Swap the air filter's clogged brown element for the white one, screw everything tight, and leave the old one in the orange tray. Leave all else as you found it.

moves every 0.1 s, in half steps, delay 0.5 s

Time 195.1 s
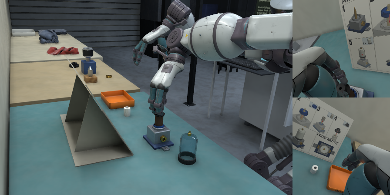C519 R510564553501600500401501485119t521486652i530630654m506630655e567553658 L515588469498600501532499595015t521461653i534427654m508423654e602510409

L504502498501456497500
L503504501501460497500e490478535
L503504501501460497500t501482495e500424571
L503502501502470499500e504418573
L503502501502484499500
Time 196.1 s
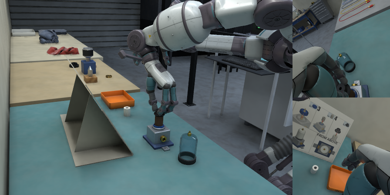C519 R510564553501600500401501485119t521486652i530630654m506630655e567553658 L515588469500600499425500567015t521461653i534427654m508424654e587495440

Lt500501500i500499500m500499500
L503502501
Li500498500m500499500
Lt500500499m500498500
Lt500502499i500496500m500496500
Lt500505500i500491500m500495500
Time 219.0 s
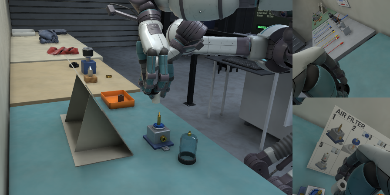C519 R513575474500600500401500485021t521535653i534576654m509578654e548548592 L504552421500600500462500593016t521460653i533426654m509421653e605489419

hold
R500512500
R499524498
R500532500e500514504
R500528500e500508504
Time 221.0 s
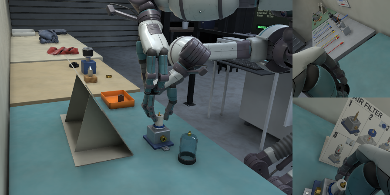C519 R516595470500600500401500485021t521535653i534576655m509578655e548559587 L504552421500600500462500593016t520460653i533426654m509421653e605489419

Rt500499500i500501500m500501500
hold
Rt500495500i500505500m500505500
Rt500493500i500512499m500510499
Rt501491500i500513499m499511499
Rt501495500i500508500m499506500
hold
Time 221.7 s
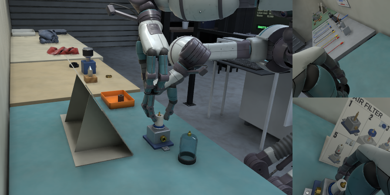C519 R516595469500600500401500485026t521533653i534578655m510580655e548559587 L504552421500600500462500593016t520460653i533426654m509421653e605489419

Lt502486496
hold
hold
R500484500
R500458500500498500500e497470499
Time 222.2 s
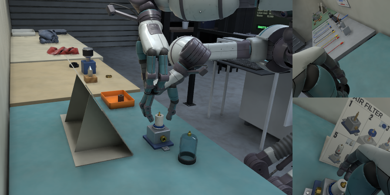C519 R516595469500600500401500485047t521525653i534592655m509591655e548559587 L504552421500600500462500593016t521460653i533426654m509421653e605489419

R500430504500496500500
R500418513500496500500 Lt502485495i499508497m500506498
R500422537500496500500 L503506514500498500500t502484495
R498438572500494500500e501472568 L509520541500496500500i499509497m500507498
R498458604500492500500e505482600 L516534571500492500500
R497472620499492498500e510494613 L521542598500488500500
R499486624501492497500e516506621 L525548609500488500500
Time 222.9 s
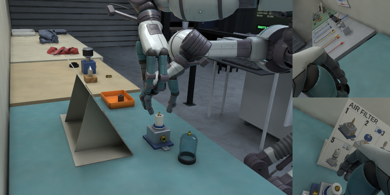C519 R516586470500600500401500484047t521525653i534592655m509591655e548554587 L504552421500600500462500593016t521460653i533426654m509421653e605490419

R496494623501492497500e522510620 L526552611502488499500
R497500620502494499500e529512619 L527556608502486499500
R500502621502494499500e535514618 L527560608502486499500
R503502622502494499500e541512617 L525564600501488497500
R504502621501492497500e547512616 L520564587501490497500
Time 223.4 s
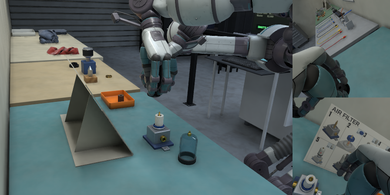C519 R515574488499600500402499479047t522525653i534592655m509591655e548549605 L507557433500600500458500591015t521459653i534426654m509421653e602490421

R505502605499492498500e547510599 L515562565502492499500
R504500582e540506578 L508556536
R505500550 L503540514
R505500522502498499500 L501522502
L499504498502500499500
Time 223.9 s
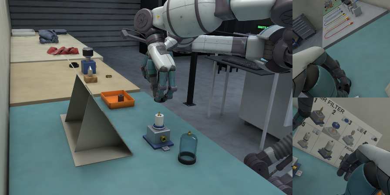C519 R515573518499600500404499473047t522525653i534592655m509591655e555552635 L513572459499600499448500585015t521459653i534426654m509421653e595492429

hold
hold
R498500501 L498512501
L498522501
L500526500
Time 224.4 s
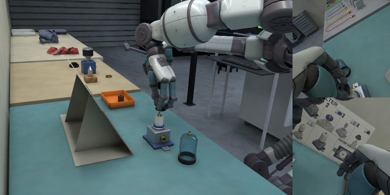C519 R516573536500600500405500469047t522525653i534592655m509591655e564553652 L515583469500600500445500584015t521459653i534426654m509421653e590497433

L500520500
L500516500
L500522500
hold
Lt502483495i498507498m500506498
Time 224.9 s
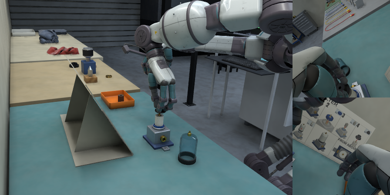C519 R516573536500600500405500469047t522525653i534592655m509591655e564553652 L515585469500600500445500584015t521459653i534426654m509421653e589498433

hold
hold
L500516500
L500508500
L499502498
L497498499
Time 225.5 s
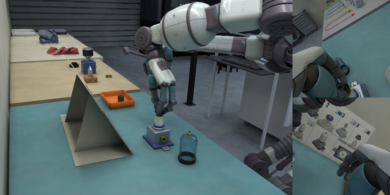C519 R516573536500600500405500469047t522525653i534592655m509591655e564553652 L515587469499600500445500584015t521459652i534426654m509421653e589499432

hold
L498502501
L498508501
L498512501e497500504
L500516500e497500504
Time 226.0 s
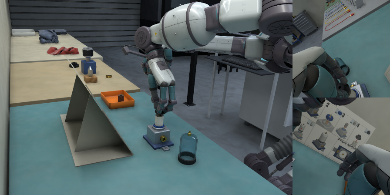C519 R516573536500600500405500469047t522525653i534592655m509591655e564553652 L515586469500600500445500584015t521459652i534426654m509421654e589499432

L502516499
L502510499
hold
hold
hold
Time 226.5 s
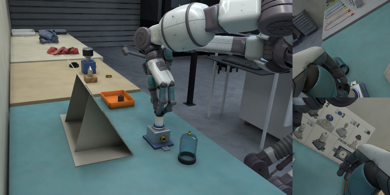C519 R516573536500600500405500469047t522525653i534592655m509591655e564553652 L514587469500600500445500584015t521459652i534425654m509420654e589499433

Lt501492498i499504499m500503499
L504508498t500499500i500501500m500501500
Lt500499500i500499500m500499500
Lt500499499i500498500m500498500
Lt500499499i500497500m500498500
Lt500500499i500497501m500498500
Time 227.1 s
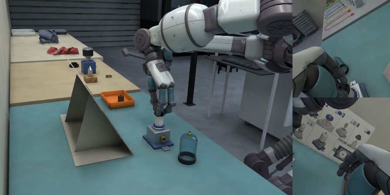C519 R516573536500600500405500469047t522525653i534592655m509591655e564553652 L514588469500600500445500584015t522459653i534425654m509421653e588499433

Lt500504499i500492501m500495500
Lt499505500i500488501
Lt499505500i500486501
Lt500502501i500494501m500500501
Li500501501m500501501
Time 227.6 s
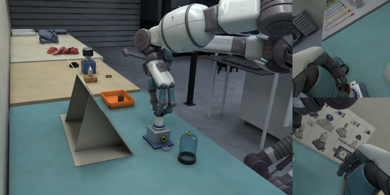C519 R516573536500600500405500469047t522525653i534592655m509591655e564553652 L515588469500600500445500584019t522462653i534426653m509419654e588499433

Li500503500
L502498499t500496500i500503499m500502500
L502494499t500495500i500505500m500505500
Lt500495500i500505500m500505500
Lt500501500i500505500m500505500
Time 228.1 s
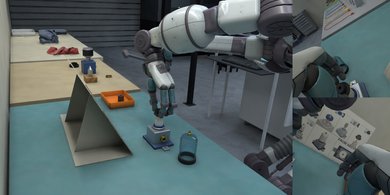C519 R516573536500600500405500469047t522525653i534592655m509591655e564553652 L515589469500600500445500584033t521468653i533413655m509415654e588500433

Li500506500m500500499
Li500505500
Li500506500
Li500506500
L500500500500524500500t500495499i500502499m500501500
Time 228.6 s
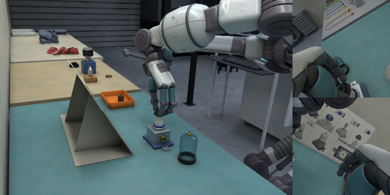C519 R516573536500600500405500469047t522525653i534592655m509591655e564553652 L515588469500600500445500584025t521464654i533419655m509419655e589499433

L499502503500566500500t501488497i499505497m500504499e525482475
L502502504500600500500t502482496i498507497m499507498e540486448
L504500503500616500500t502482495i498509497m499508497e549510419
L504500503501618502500t501483495i498510497m500509497e555544392
L503500501501618502500i498512496e564566379
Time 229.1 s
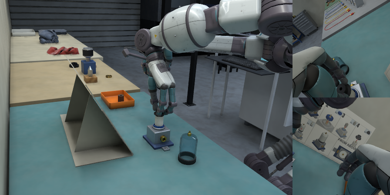C519 R516573536500600500405500469047t522525653i534592655m509591655e564553652 L515588469500600500446500584023t521466653i534427656m509419654e589499433

L503500501503618501500t500483495i498511497e571586375
L504500500503618501500
L504500500504614503500
L504500500504610503500
L504500498503604501500e578540430
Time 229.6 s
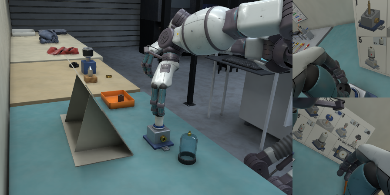C519 R516573537500600500405500469047t522525653i534592655m509591655e564553652 L515588469501600499520500598019t523461653i534425655m509419655e598501419

L504500498503596501500
L504500498503586501500
R500500500 L503500496504580498500e533528473
L503500496504576498500
L503500496502572499500
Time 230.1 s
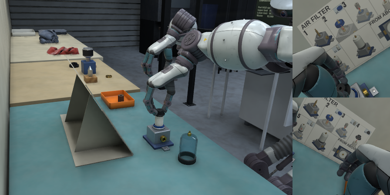C519 R516573536500600500405500469047t522525653i534592655m509591655e564553652 L515589470500600499596500529019t522461653i534425655m509418655e616516394

L503500496502572499500
L501500497501572497500
L501500497501572497500
L501500497501574497500
L501500497499582498500
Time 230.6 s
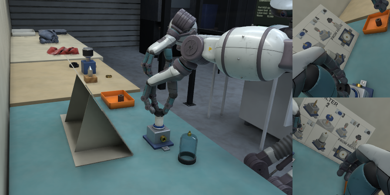C519 R516573536500600500405500469047t522525653i534592655m509591655e564553652 L516589470500600499591500459019t522461653i534425655m509418655e627523385

L501500497499588498500e441530534
L501500497499596498500
L498500496499606498500e412518564
L498500496497614499500e403508581
L497500499496618497500
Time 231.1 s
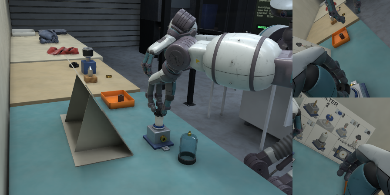C519 R516573536500600500405500469047t522525653i534592655m509591655e564553652 L516589469499600500550501414019t522461653i534425656m509418655e623533385

L497500499495618498500e407492596
L497502499495618498500t501483495i498513496m499510497
L498500501496618500500e432458588
Re498504501 L498500501496618500500e449414585
L499500503494616501500e463388582
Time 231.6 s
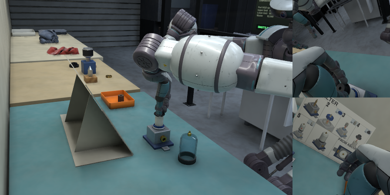C519 R516573536500600500405500469047t522525653i534592655m509591655e564554652 L516589469499600502465501406019t522461653i534425656m509418655e605540397

L499500503494614501500t501481494m500505498e475390575
L499500503496598500500e490416553
L501500502497558499500
hold
hold
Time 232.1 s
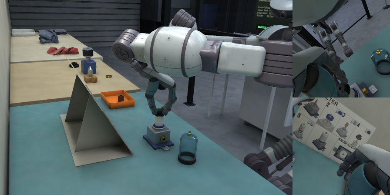C519 R516573536500600500405500469047t522525653i534592655m509591655e564553652 L515589468499600502402500480016t522461653i534426656m509423654e587532417

hold
Lt500484495i498510496m500504499
Lt500493499i499504499m500502500
Lt500501500i500499500m500499500
hold
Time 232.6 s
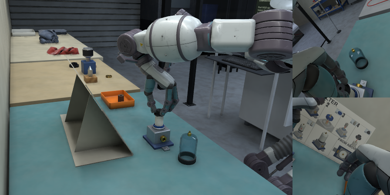C519 R516573536500600500405500469047t522525653i534592655m509591655e564553652 L515589469501600501406500533016t523461653i534426656m509423653e584516428

Li500499500m500499500
L500500500t500500499i500499500m500499500
Lt500501500i500497500m500497500
Lt499506500i500492500m500494500
Lt499507500i500491499m500494500
Lt499504500m500497501
L500500500500498500500t499500500i500498500
L500500500500466500500t500498500e503500496
